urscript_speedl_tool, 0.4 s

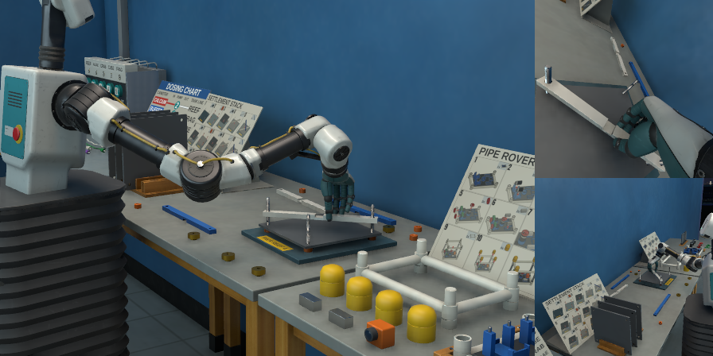R 158 541 1974, -1 100 0, 20 0 98, 15, tips 15 28 126, 22 58 126, 4 58 125, -12 56 122, -27 53 109. Base. Camera 615, 0 22 98, 100 0 0

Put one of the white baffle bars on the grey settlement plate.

speedl(in_tool([-0.002, -0.001, 0.049, 0.00, 0.04, 0.02]), a=5)
rq_move(254)
set_thumb([0.000, 0.000, 0.000])
set_index([0.000, 0.000, 0.000])
set_middle([0.000, 0.000, 0.000])
set_ring([0.000, 0.000, 0.000])
set_little([0.000, 0.000, 0.000])
set_base([0.000, 0.000, 0.000])
